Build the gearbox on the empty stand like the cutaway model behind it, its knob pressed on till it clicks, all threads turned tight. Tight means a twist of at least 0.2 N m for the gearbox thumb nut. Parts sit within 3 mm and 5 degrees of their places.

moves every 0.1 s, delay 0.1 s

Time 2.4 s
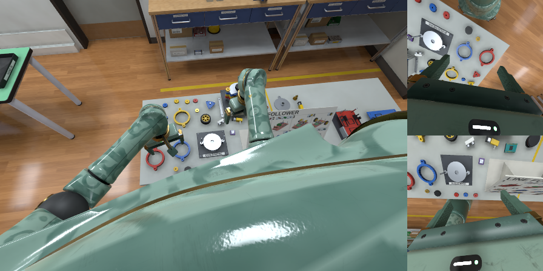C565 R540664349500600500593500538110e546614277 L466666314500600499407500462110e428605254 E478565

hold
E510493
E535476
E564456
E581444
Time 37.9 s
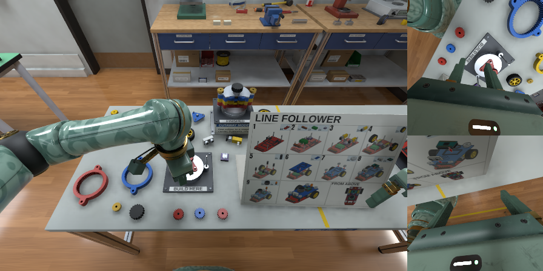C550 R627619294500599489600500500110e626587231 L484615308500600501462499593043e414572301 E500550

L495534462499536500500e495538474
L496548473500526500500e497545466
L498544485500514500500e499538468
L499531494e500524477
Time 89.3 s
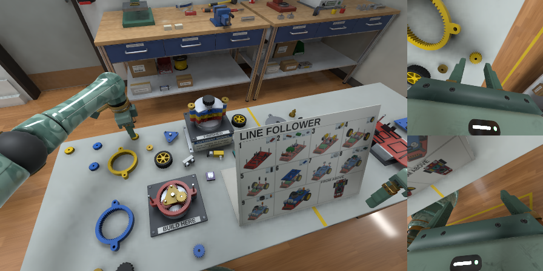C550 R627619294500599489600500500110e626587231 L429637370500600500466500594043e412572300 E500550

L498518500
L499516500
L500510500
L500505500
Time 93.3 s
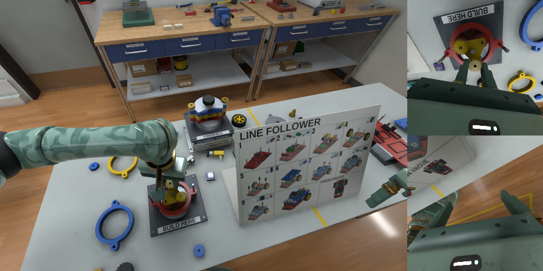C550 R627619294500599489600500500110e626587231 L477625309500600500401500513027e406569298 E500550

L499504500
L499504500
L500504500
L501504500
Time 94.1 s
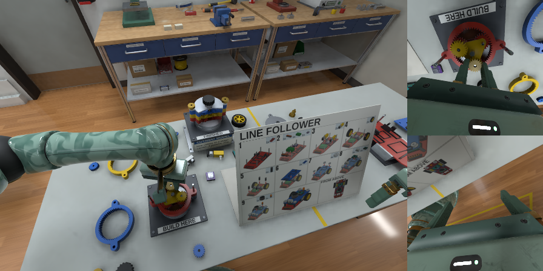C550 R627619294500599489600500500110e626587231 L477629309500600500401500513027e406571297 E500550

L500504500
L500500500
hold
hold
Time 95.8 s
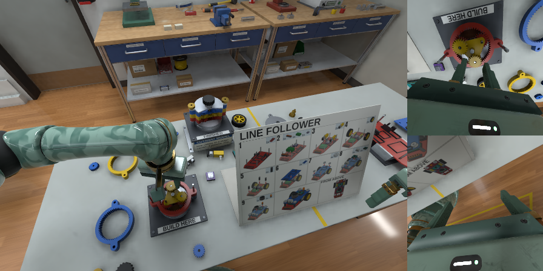C550 R627619294500599489600500500110e626587231 L477623309500600500401500514036e405567299 E500550

L457480517500520500500e466490480
L442500523499526501507e458505467
L435509525499528501500e461508463
L435510526500528501500
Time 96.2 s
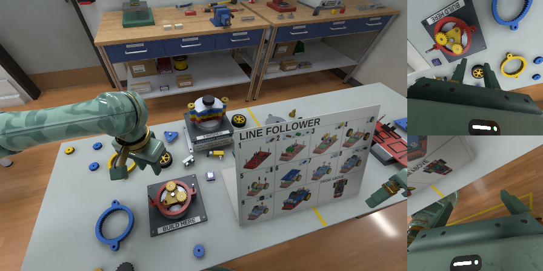C550 R627619294500599489600500500110e626587231 L461613315500600500408500538043e393561292 E500550

L437510525501528501500
L437509525501528501500
L436510526500528501500
L436510527500528501500
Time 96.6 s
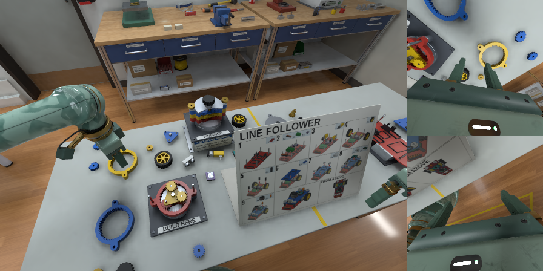C550 R627619294500599489600500500110e626587231 L434617326500600500431500572043e380562278 E500550

L437510526501529500500
L437510526501529500500
L436510525501528501500
L437510526501528501500
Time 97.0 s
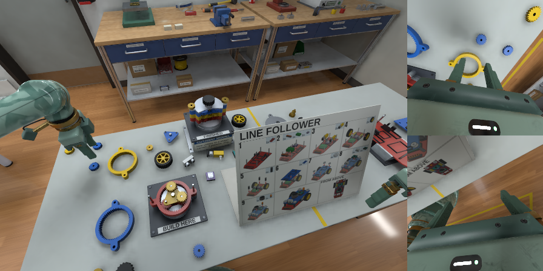C550 R627619294500599489600500500110e626587231 L407621337501600499466501594043e376562272 E500550

L437510526501528501500
L440512525501527501500
L444518524501526501500
L460523517501519501500
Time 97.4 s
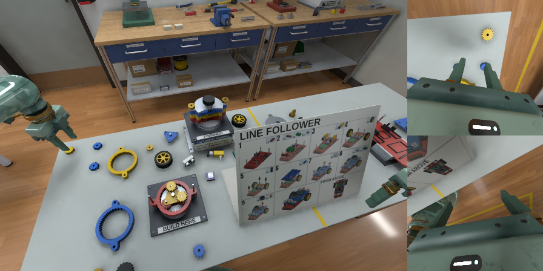C550 R627619294500599489600500500110e626587231 L380626348501600499507501600043e380565276 E500550

L480525509501509502500
L494519503501503502500
L500509500
hold
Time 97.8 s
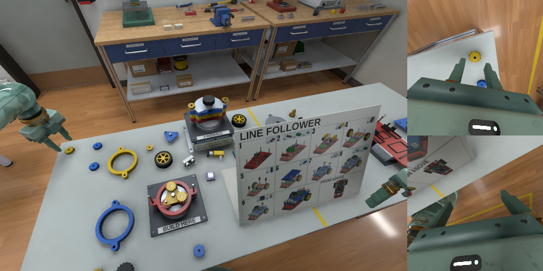C550 R627619294500599489600500500110e626587231 L369635352501600499524500597043e387568283 E500550

hold
hold
hold
L500503500
L499508500
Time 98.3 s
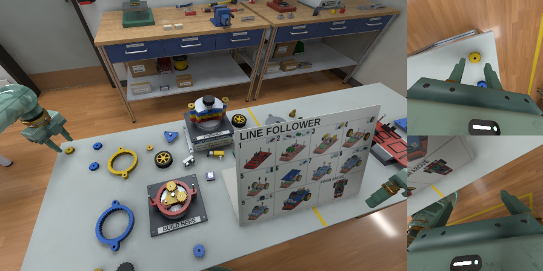C550 R627619294500599489600500500110e626587231 L369636352500600500524500597043e386568283 E500550

L498514500
L498518499
L499516499
L500511500
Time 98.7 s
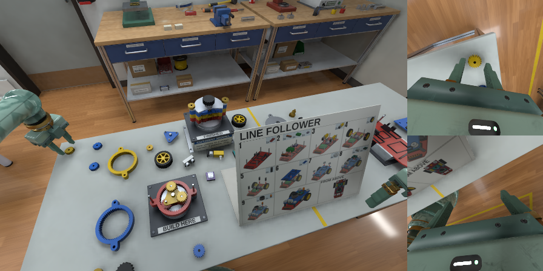C550 R627619294500599489600500500110e626587231 L368641352500600500524500597043e389570284 E500550

hold
hold
hold
L500500499
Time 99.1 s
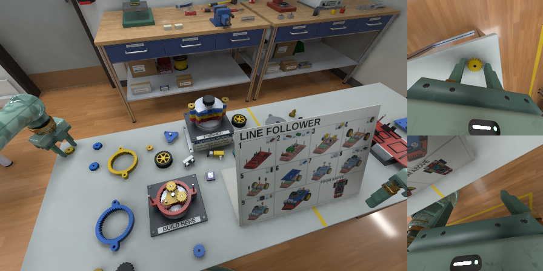C550 R627619294500599489600500500110e626587231 L368644352500600500524500597043e390571285 E500550

L500500499500500500460
L500500500500500500460
L500499500500500500472
hold
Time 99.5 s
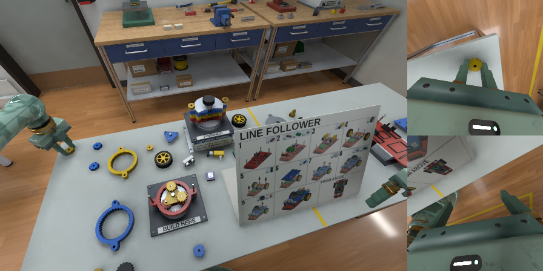C550 R627619294500599489600500500110e626587231 L368644352500600500524500597027e390571285 E500550

hold
L500500499
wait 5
L500490500
L501479500
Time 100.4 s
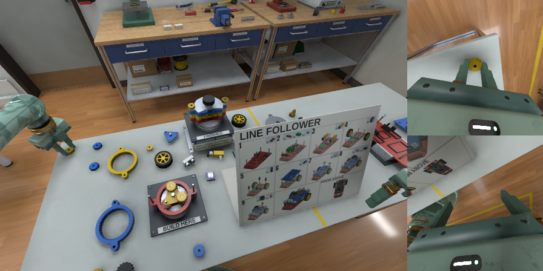C550 R627619294500599489600500500110e626587231 L369644351500600500524500597027e390571285 E500550

L506464496500503500500
L515456491500508500500
L532464482500519500500
L548479474499528499500
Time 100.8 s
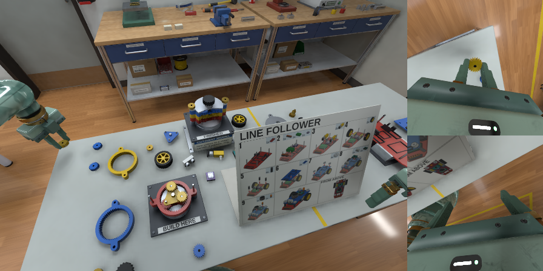C550 R627619294500599489600500500110e626587231 L373629350499600501532500595027e383567279 E500550

L557488469499532499500
L559490468499533499500
L559490469499533499500
L559490469499533499500e496496495
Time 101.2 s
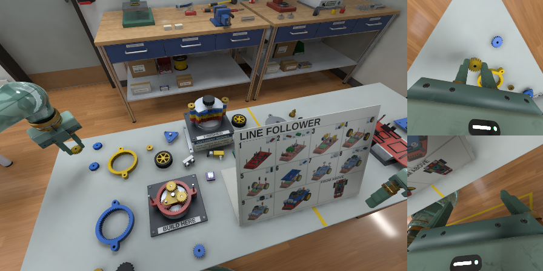C550 R627619294500599489600500500110e626587231 L396623337499600501571500570027e376565269 E500550

L559491469499533500500
L560491469499534500500
L559490469499533500500
L558490469499533499500
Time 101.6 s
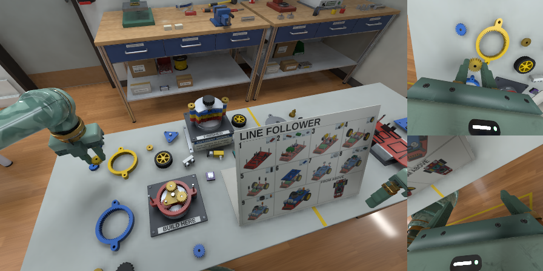C550 R627619294500599489600500500110e626587231 L421619325499600501596501529027e375565268 E500550

L558490469499533499500
L559490469499533500500
L559490469500534500500
L559490470500534500500
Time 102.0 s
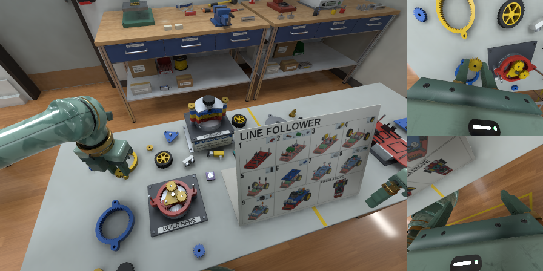C550 R627619294500599489600500500110e626587231 L446615312499600501598501482027e381568276 E500550

L558490470499532500500
L556494471499531500500
L543513477499524500500e537522518
L528531485500516499500
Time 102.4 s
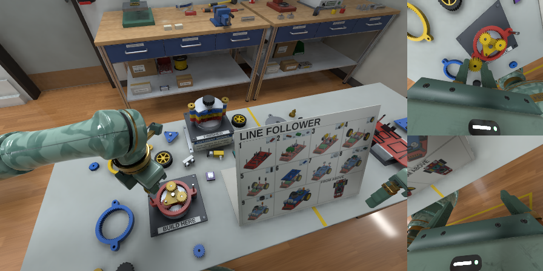C550 R627619294500599489600500500110e626587231 L469612300499600500579501439027e397571292 E500550

L513533492500508499500
L503525497
L500514500
hold
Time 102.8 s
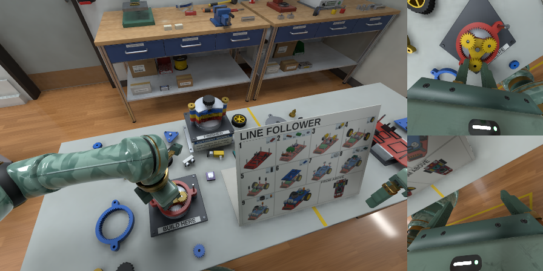C550 R627619294500599489600500500110e626587231 L475624297500600500573500431027e404583289 E500550

hold
hold
L500501500
L500503500
L500505500
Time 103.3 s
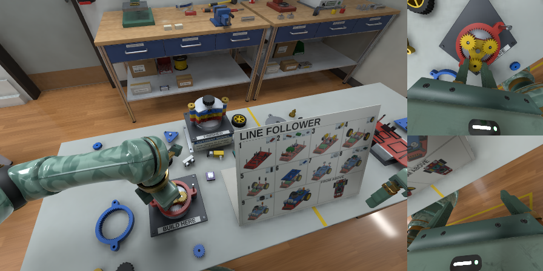C550 R627619294500599489600500500110e626587231 L474625297500600500573500432027e404584288 E500550

L500505499
L500505500
L499504501
L499504501
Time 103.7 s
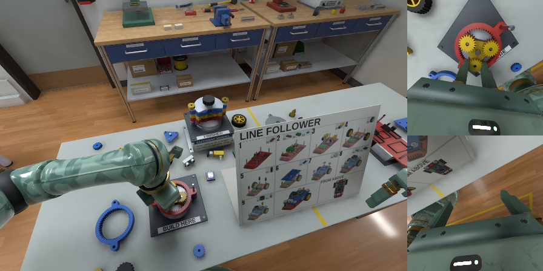C550 R627619294500599489600500500110e626587231 L475628297500600500573500432027e404585287 E500550

L499505500
L500505499
L500505500
L500505500
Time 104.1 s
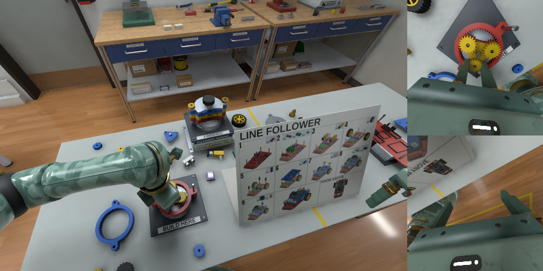C550 R627619294500599489600500500110e626587231 L474629297500600500573500432027e404587286 E500550

L500499500
hold
hold
hold
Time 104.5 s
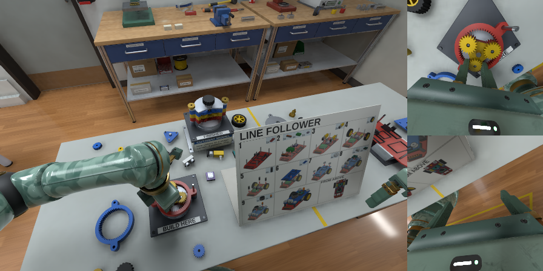C550 R627619294500599489600500500110e626587231 L474629297500600500573500432027e404586286 E500550

hold
hold
L500500500500500500510
L500500500500500500509
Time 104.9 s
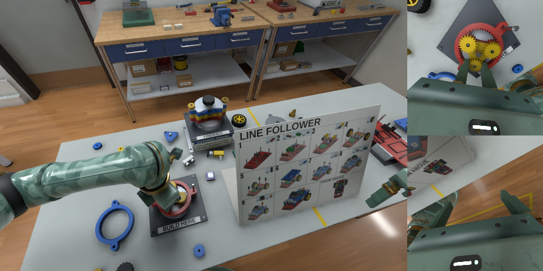C550 R627619294500599489600500500110e626587231 L474629297500600500573500432027e404586286 E500550

hold
hold
L500496499
L500488499
L500476500
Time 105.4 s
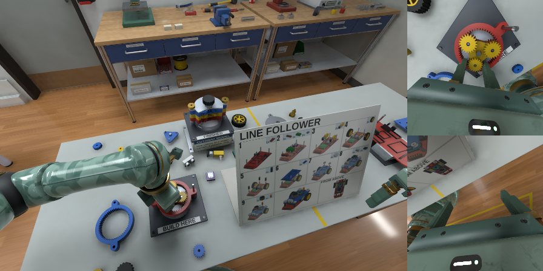C550 R627619294500599489600500500110e626587231 L474629297500600500573500432036e404586286 E500550

L499459501500499500500
L492452506500495500500
L477465519500485500500
L463484531499476500500e469483486
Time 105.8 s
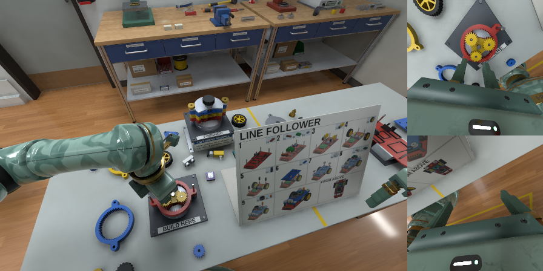C550 R627619294500599489600500500110e626587231 L473614299500600501575501434036e402574294 E500550

L454504539499471500500e468498475
L453517540500469500540
L453522541500468500540
L452522541501469500540
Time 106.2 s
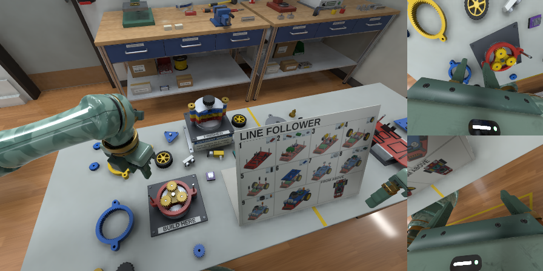C550 R627619294500599489600500500110e626587231 L458612311500600500593500462036e390570286 E500550

L451523541501469500534
L453525540501469500500
L459529536501473500500
L467531530501478501500
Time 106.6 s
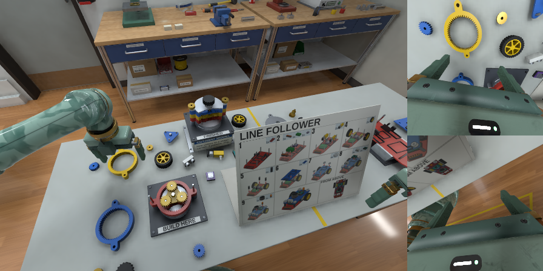C550 R627619294500599489600500500110e626587231 L436623330501600499599499513110e385572279 E500550

L482528516501488501500
L493522506
L499512501
hold
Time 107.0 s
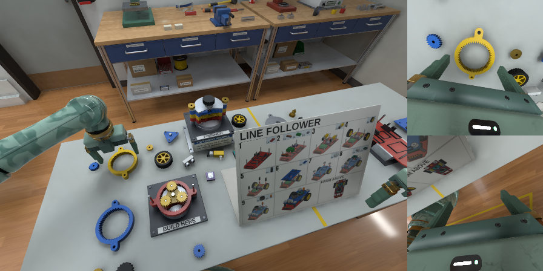C550 R627619294500599489600500500110e626587231 L426635338500600500594500533110e387576278 E500550

L500500499500500500500
hold
hold
L500507500500499500500
L499515500
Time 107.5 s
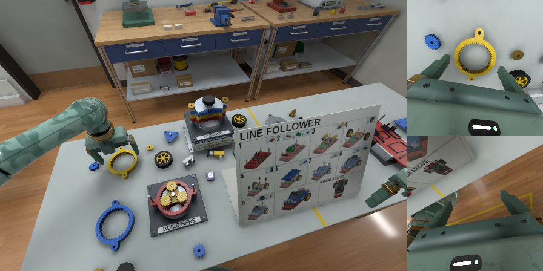C550 R627619294500599489600500500110e626587231 L426636338500600500594500533110e387576278 E500550

L499518499
L499517499
L500510500
hold
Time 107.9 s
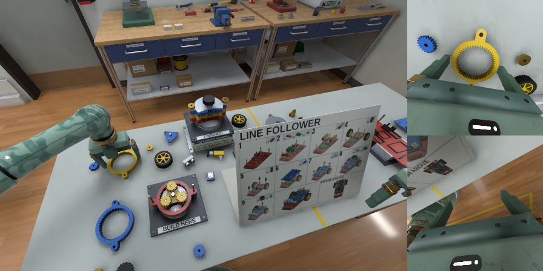C550 R627619294500599489600500500110e626587231 L426643338500600500594500534110e389579277 E500550

hold
L500500499500500500460
L500500499500500500460
L500499500500500500460
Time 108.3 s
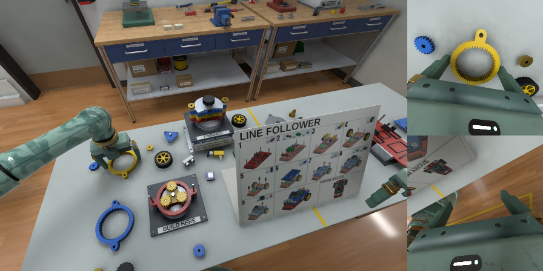C550 R627619294500599489600500500110e626587231 L426644338500600500594500534103e389580277 E500550

L500500500500500500490
L500500500500500500490
L500500499500500500490
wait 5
L500490500
L500478500
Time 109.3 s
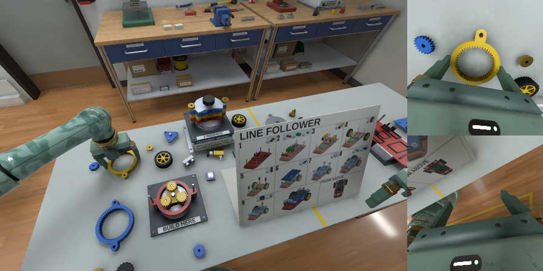C550 R627619294500599489600500500110e626587231 L426643338500600499594500534103e389580277 E500550

L501460499500499500500
L503447497500496500500
L516444488500487500500
L529451479500477500500
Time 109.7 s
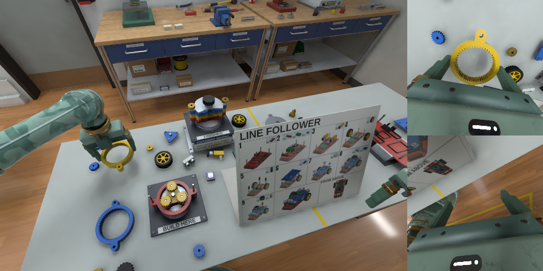C550 R627619294500599489600500500110e626587231 L427629338500600500593500536103e386573279 E500550

L542466470499468500500
L551480464499461499500
L555488462499458499500
L555491462499457499500
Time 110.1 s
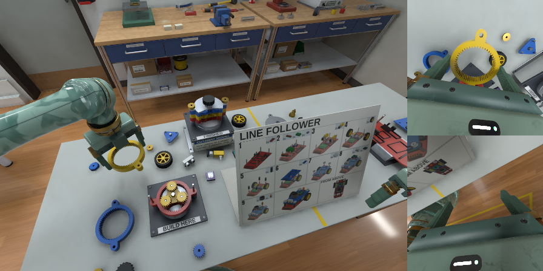C550 R627619294500599489600500500110e626587231 L446613325499600501563500578103e386565284 E500550

L555491461499457499500
L555492461499457499500
L552498463499460499500e537494529
L545506468499465499500
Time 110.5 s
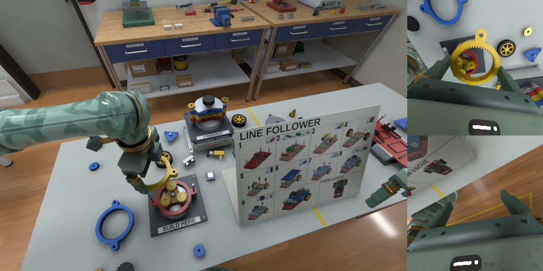C550 R627619294500599489600500500110e626587231 L469610309499600501505499600103e396560295 E500550

L528514480500479499500
L511518492500492499500
L502513497
hold
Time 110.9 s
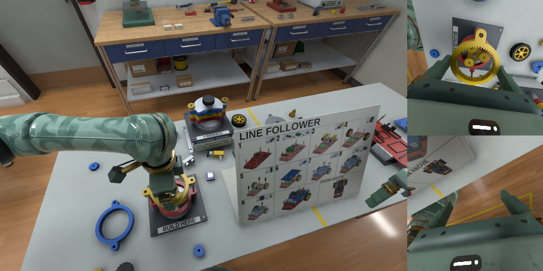C550 R627619294500599489600500500110e626587231 L479616302500600500479500598103e407562301 E500550

hold
hold
hold
L500500500
L501501500
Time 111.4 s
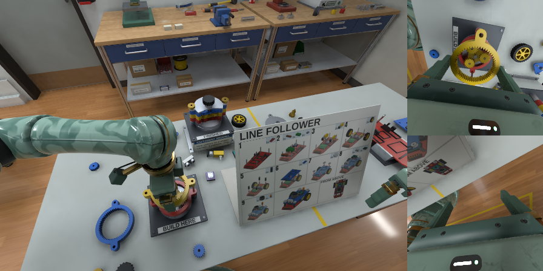C550 R627619294500599489600500500110e626587231 L479616302500600500479500598103e407563301 E500550

L501503500
L501505500500499500500
L500505500
L500505500
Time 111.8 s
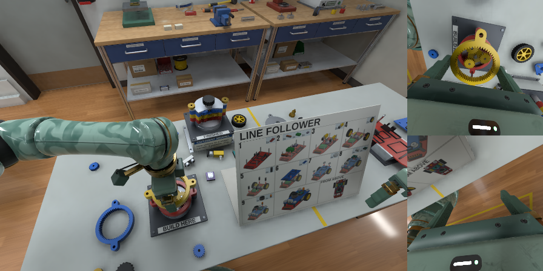C550 R627619294500599489600500500110e626587231 L479618302500600500478500598103e407564301 E500550

L500505500
L500505499
L500505499
L500505499
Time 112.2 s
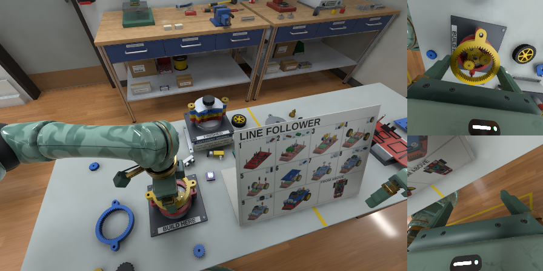C550 R627619294500599489600500500110e626587231 L479620302500600500479500598103e407566300 E500550

L500506499
L500507499
L500499500500500500500
hold
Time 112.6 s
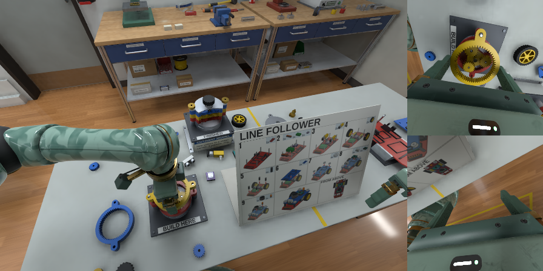C550 R627619294500599489600500500110e626587231 L479623302500600500479500598103e407567299 E500550

hold
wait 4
L500499499
L500498499
L500500499
